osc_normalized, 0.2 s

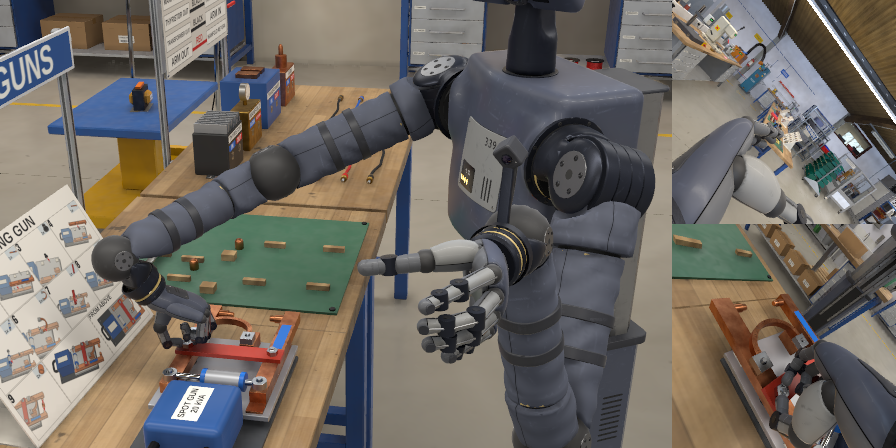R 552 -198 55, 0 0 -100, -100 0 0, 4, tips 18 32 106, 19 59 108, 6 43 70, -10 40 62, -21 40 56. L 462 489 501, 100 7 4, 8 -99 -11, 96, tips 15 12 123, 21 -106 124, 4 -106 125, -13 -107 122, -28 -104 102. Base. Camera 737 1124 872, -30 -86 -41, -94 33 -1

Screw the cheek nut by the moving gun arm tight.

[0.005, 0.001, -0.005, -0.001, -0.002, -0.528, 1.00, 0.000, 0.000, 0.000, 0.000, 0.000, 0.000, 0.000, 0.000, -0.010, 0.000, -0.001, -0.009, -0.003, 0.000, -0.010, 0.000, 0.000, 0.000, 0.000, 0.000, 0.000, -1.00, 0.000, 0.000, 0.000, 0.000, 0.000, 0.000, 0.000, 0.000, 0.000, 0.000, 0.000, 0.000, 0.000, 0.000, 0.000, 0.000, 0.000, 0.000]
